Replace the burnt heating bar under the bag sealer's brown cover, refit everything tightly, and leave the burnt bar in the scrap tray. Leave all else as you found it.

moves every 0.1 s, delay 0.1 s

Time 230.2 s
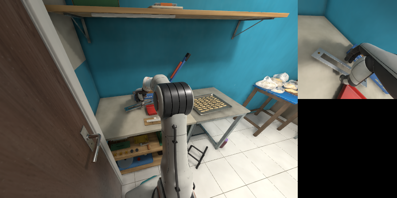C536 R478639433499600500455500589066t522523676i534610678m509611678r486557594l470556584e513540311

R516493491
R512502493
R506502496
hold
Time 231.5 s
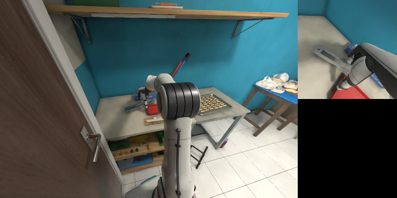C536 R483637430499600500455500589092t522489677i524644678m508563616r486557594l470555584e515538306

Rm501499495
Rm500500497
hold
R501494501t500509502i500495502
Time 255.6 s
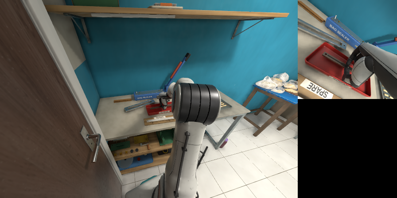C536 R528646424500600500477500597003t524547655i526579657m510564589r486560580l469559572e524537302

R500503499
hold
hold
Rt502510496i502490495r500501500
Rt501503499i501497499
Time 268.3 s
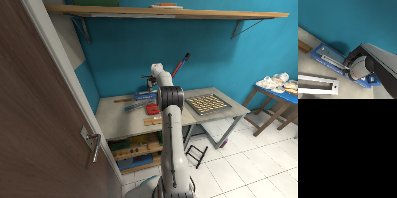C536 R501627468500600498481502598010t521549676i533580678m509581678r486561580l469559572e517555332

R496497517502499500500
R498498508
hold
hold
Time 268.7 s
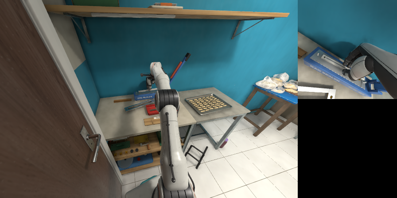C536 R499626475500600499480501598010t521549676i533579678m509581678r486561579l469559572e516564340

hold
hold
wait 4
R500498499500501500500
R500499499
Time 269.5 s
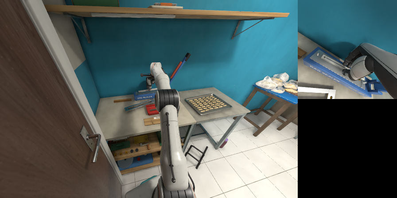C536 R499626475500600500480500598010t521549676i533579678m509581678r486561579l469559572e516563340

R500499498500502500500
hold
R499499499501502500500
R500499499
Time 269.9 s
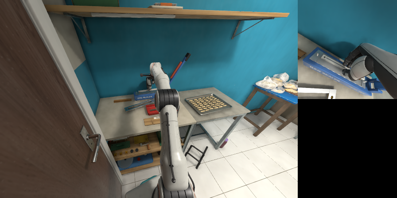C536 R499627475500600500483500598010t521549676i533579678m509581678r486561579l469559572e516563340

R500499498500502500500
R500500498
R499501499500501500500
R500502499500501500500
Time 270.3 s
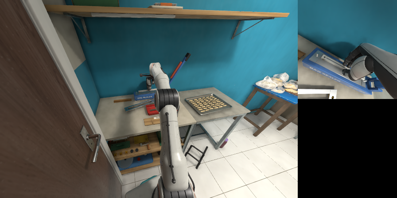C536 R499627474500600500485500599010t521549676i533579678m509581678r486561579l469559572e515562339

R501503498500501500500
R501503499i498487495
R500503499
R500504499
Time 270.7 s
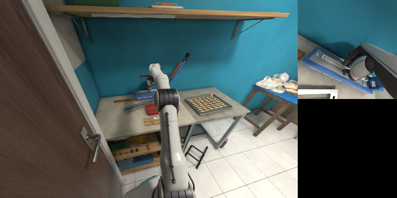C536 R499629474500600500486500599010t521549676i533579678m509581678r486561579l469559572e515562339

R500504499
R500504499
R500503499
R500499499t504519494
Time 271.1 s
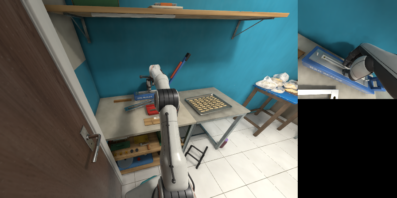C536 R499630474500600500486500599010t521548677i534579678m509581678r486561579l469559572e515562339

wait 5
Rt503516495i498489496m499494497
Rt501507499i499495499m500497499
Rt500499500i500501500m500501500
Rt500499500
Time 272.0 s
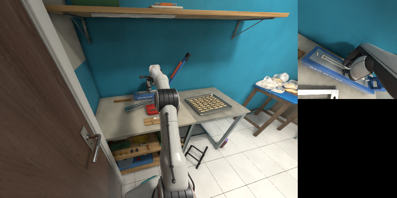C536 R499631474500600500486500599011t521547677i534579679m509581678r486561579l469559572e515562339

Rt500499500i500502500m500502500
Rt500498500i500502500m500502500
Rt500496500i500505500m500505500r500500501l500500501
Rt501495500i499509500m500505500r500499502l500500504
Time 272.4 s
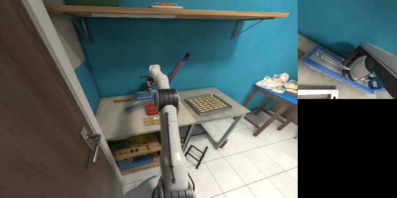C536 R499631474500600500486500599016t521546677i534582679m509584678r486561579l469559572e515562339

Rt501495500i500506500r500497509l500499505
Rr500498506l501497508
Rr500496506l501497506
Rr500498505l500499503
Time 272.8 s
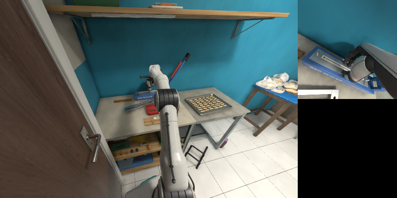C536 R499631474500600500486500599026t522541677i534589678m509588678r486558587l469557579e515562339

Rt500499500l500500502
Rr500500503l501500502
Rr500501502l501500502
Ri499500499r500501502l501500502
R500493499t500503500l500499502
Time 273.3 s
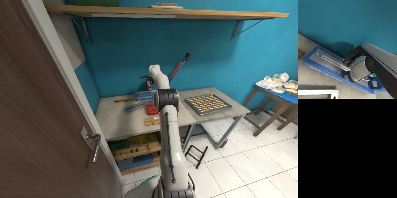C536 R499631474500600500486500599027t521541677i534589678m509588678r486556592l470556583e515562339

R500486498t500504500
R497480493
R493480488
R491486485
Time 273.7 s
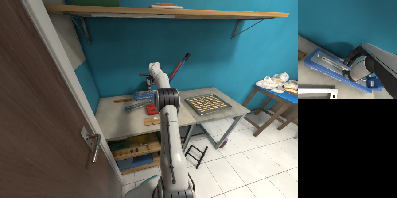C536 R498625473500600500486500599023t522544677i533589678m509588678r486557593l469555585e515561338

R492497485
R494502490
hold
R500499498
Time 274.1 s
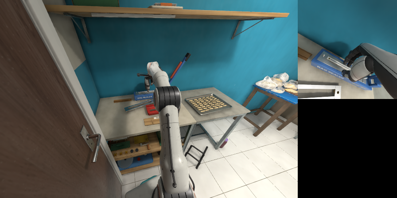C536 R495623468500600500486500599023t522544677i533589678m509588678r486557593l469555585e514556333

hold
Ri501500501
Rt499496501i500506502m499498498
Rt499480503i498524504m498483484
Rt499459502i493543502m498471457
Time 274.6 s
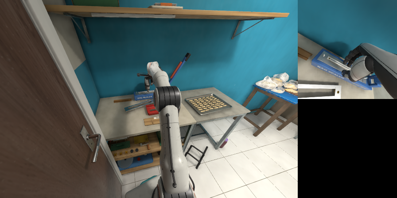C536 R495623468500600500486500599024t522544677i534590679m509588677r486557593l469555585e514556333

Rt501454500i494548498m500479443
Rt501459495i491535494m501493453
Rt501477496m502499475
Rt500489497i495506498m501498490
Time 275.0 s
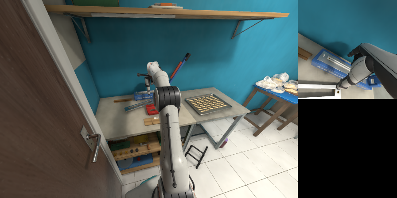C536 R495623468500600500486500599090t522491677i525643678m508562615r486557593l469555585e514556333

Rm500500493
hold
hold
Rm500500499
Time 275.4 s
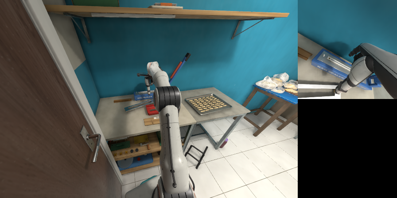C536 R495623468500600500486500599099t521485675i521648676m509562607r486557593l469555585e514556333

hold
Rt500503501i500497501
R494500498t500512501i500487502
R483502497t500517501i500482502
R471504495i500485501
R461506493500499500500t500512500i500488500
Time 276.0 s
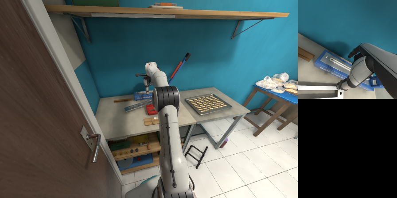C536 R490624467499600500486500599077t522499677i522633678m508562606r486557593l469555585e513556333

R455507492t500512500i500488500
R451509491500498499500t500515500i500488500
R449509491t500513500i500488499
R449508491501499500500t500510497i500488491
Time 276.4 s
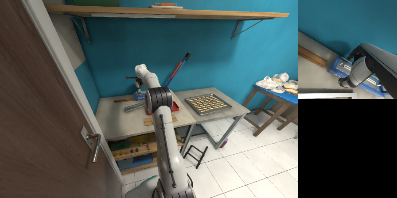C536 R470628464500600500484501599055t521514676i522618678m508562606r486557593l469555585e506556332

R450508491501499501500t500509492i500488485
R450509491500498501500t501510484i502489481
R451509492t501507485i502490487
R451509491500499500500t500503492i502490494
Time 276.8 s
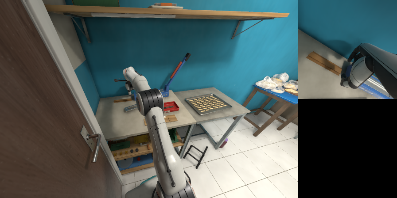C536 R448632461500600500482500598032t522528665i523601660m508562606r486557593l469555585e497560333

R458513492500498500500t501506493i501491499
R470518495t502511495
R483519497
R493516498t501508498i500498499
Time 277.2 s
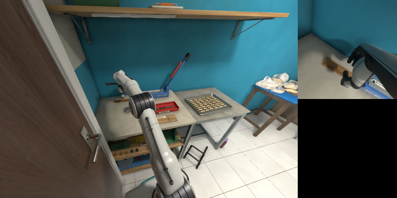C536 R432639459501600500481501598019t524537655i524592657m509561605r486557593l469555585e489565335

R499510499t500503499
Rt500501500
Rt500501500i500499500
R502498499t500500499i501496499m500501499l501500499
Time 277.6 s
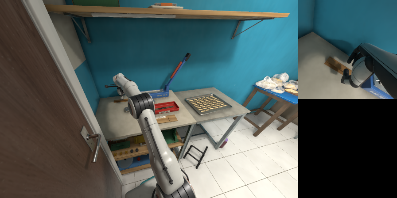C536 R430643459500600500481500598013t524542654i524591657m509561605r486557593l469555585e488567335

Rt500501500i500499500m500501500l501500500
Rt500503499i500496498m500500499l501500499
Rt500501501i499501500m500500501l500500501
Ri500501500l500500501
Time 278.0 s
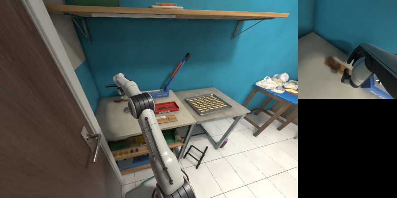C536 R431643459500600500481500598010t524544654i525589656m509562604r486557593l470555584e488566335

Rl500500501
Rl500500499
Rl500500499
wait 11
R501501500
R501503500
R501504500501501501500
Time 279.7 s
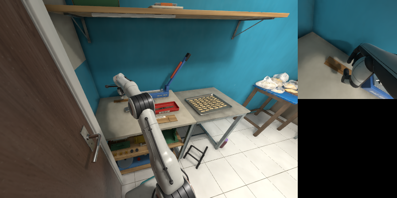C536 R431644459500600500481500598012t524543655i525591656m509562605r486557593l470555584e488566335

R500504500
R500504500500501500500
R500504500
R501504500
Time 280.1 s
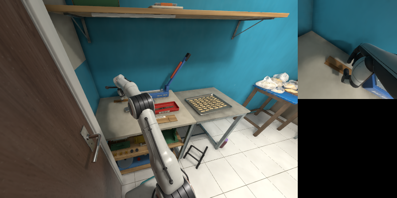C536 R430646459500600500482500598012t524543655i525591656m509562605r486557593l470555584e488567335

R501504500
R501504499
R501504499
R501504499
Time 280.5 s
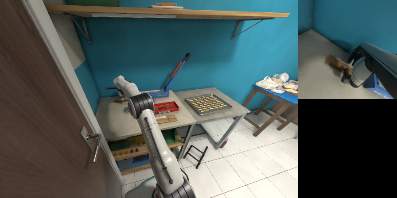C536 R431648459500600500482500598012t524543655i525591656m509562605r486557593l470555584e487567336

R501504500
R500504500
R500504499
R501499499
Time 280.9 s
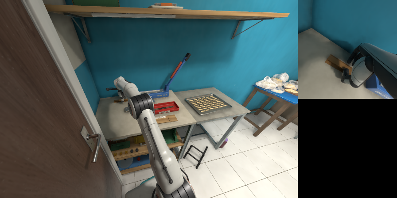C536 R430650459500600500482500598011t524543654i525591656m509562605r486557593l470555584e487568336

hold
hold
Rt500499500
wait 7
R501498498
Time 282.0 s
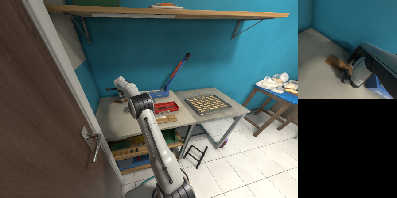C536 R431650459500600500482500598012t524543655i525591656m509562605r486557593l470555584e487568336

R501498496
R500500496
R500502498
R501503499
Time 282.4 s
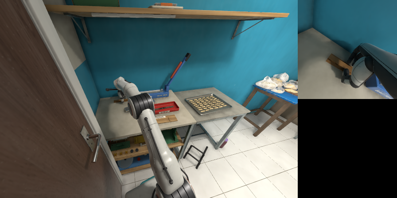C536 R430650458500600500482500598012t524543655i525591656m509562605r486557593l470555584e487567335

R501504499
R501504499
R501505499
R501504500
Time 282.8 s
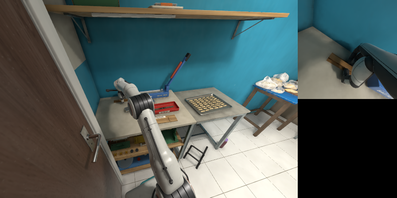C536 R430652458500600500482500598012t524543655i525590656m509562605r486557593l470555584e487567336

R501498499
Ri499500501
Ri499500501
hold
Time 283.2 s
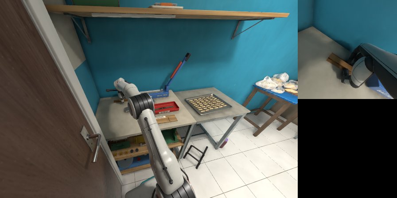C536 R430652458500600500482500598012t524542655i525590657m509562605r486557593l470555584e487567336

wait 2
Rt500505500i500496500
Ri500495500
hold
Rt500498500i500495500
Rt501501499i501497499
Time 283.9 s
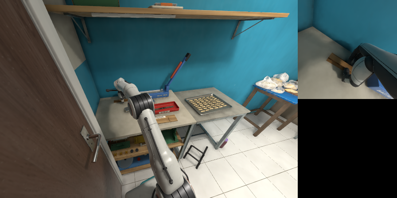C536 R430652458500600500482500598007t524546655i525587657m509562605r486557593l470555584e487567336

R501501500t501506497i501493496m500500496r500501496l501501497
Rt502512495i502490494r500500496l501501496
Rt501512495m500500495r500500496
Rt501512496i502489496m500500495r499500496l501501496
Rr499500496
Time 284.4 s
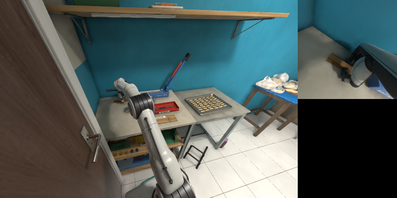C536 R431652458500600500482500598005t525546654i525585655m509562601r486557589l470556581e487567336

Rm500500496r500501496l501501497
Rt501512495m500500496r500501496l500501497
R500501499
Rm500500496r500501496l500501497
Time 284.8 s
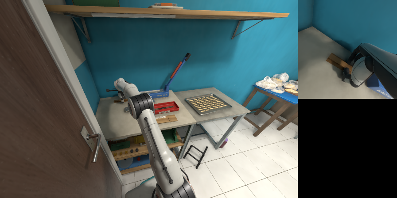C536 R431652458500600500482500598005t525547654i526584656m509562596r486558585l470557577e487567336

Rm500500496l500501497
hold
Rm500502497r499502498l500501498
hold
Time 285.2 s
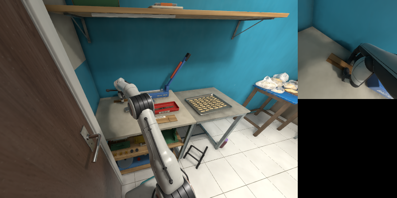C536 R430652458500600500482500598005t525547654i526584656m509562591r486559581l469559573e487567336

hold
R501494499
R501488499
R502476499
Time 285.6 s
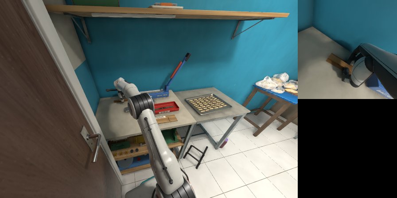C536 R431651458500600500482500598006t524547654i525584656m509564589r486560580l469560572e487567336

R505466500
R512457502501500500500
R521455504501500500500
R533460506502500501500
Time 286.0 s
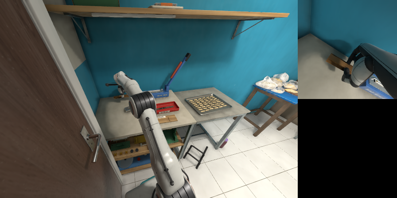C536 R434636459500600501482499598006t524547654i525584656m509564589r486560580l469560572e489564334

R543471508502500501500
R550483510503499501500
R552492511503499501500
R552499510503500501500
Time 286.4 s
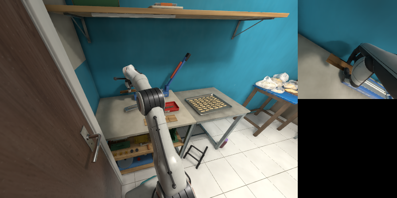C536 R450626462499600505481495598006t524547654i525584656m509564589r486560580l469560572e498557331

R552500510503500500500
R553501510504500500500
R552501511504500501500
R554502511503500501500
